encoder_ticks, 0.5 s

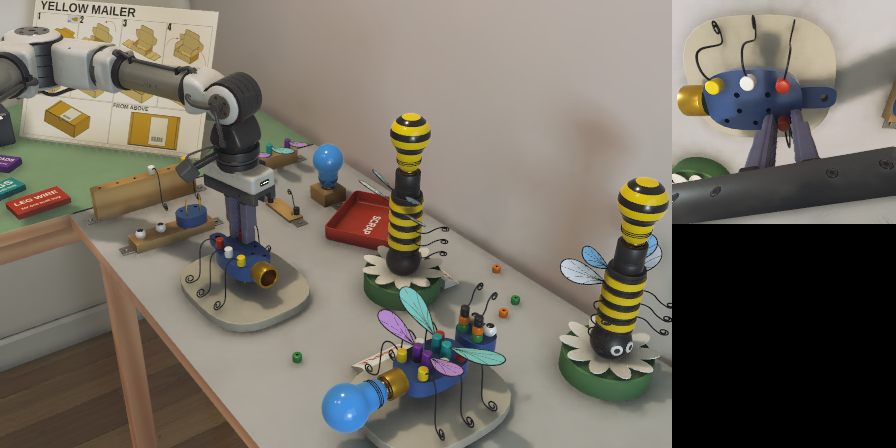R joints -54 87 93 120 -86 -89 -79, 656 -46 847, 0 -1 -100, -22 98 0, 18. Torso joints 622. Base. Camera 134 -984 1493, 52 69 -51, 80 -60 0
1433,3035,3108,3415,1070,1039,1152,18,622,0,0,2048

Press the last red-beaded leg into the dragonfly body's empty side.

1433,3045,3084,3417,1049,1024,1151,18,622,0,0,2048
